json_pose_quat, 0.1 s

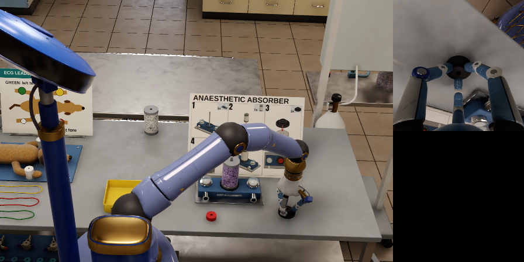R 380 -493 21, 0 0 -100, -1 100 0, 27, tips 0 -21 145, 19 10 145, -19 10 145. Base. Camera -1065 -146 1391, 81 -1 -59, 1 -100 3
{"arm": {"position": [0.380, -0.493, 0.021], "rotation": [0.001, -0.003, 1.000, -0.002], "gripper": 0.027, "thumb": [0.000, -0.021, 0.145], "index": [0.019, 0.010, 0.145], "middle": [-0.019, 0.010, 0.145]}, "base": [0.000, 0.000, 0.000]}

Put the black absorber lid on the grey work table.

{"arm": {"position": [0.380, -0.492, 0.019], "rotation": [0.001, -0.003, 1.000, -0.001], "gripper": 0.048, "thumb": [0.000, -0.035, 0.146], "index": [0.031, 0.018, 0.146], "middle": [-0.031, 0.018, 0.146]}}
